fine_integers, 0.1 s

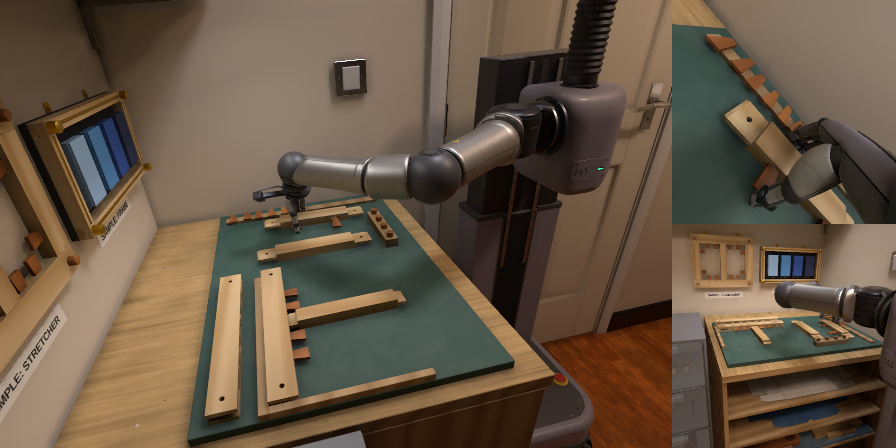R -92 -618 28, -3 0 -100, -100 4 3, 64, tips 13 1 105, 17 77 107, 3 80 106, -10 78 102. Base. Camera 748 -654 449, -87 14 -46, 20 98 -8
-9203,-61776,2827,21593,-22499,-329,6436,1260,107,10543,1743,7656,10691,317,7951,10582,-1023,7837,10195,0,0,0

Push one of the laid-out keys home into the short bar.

-9748,-61710,2897,21589,-22502,-320,4373,1324,2537,10599,1747,5913,10522,316,6911,10472,-1024,7354,10194,0,2,0
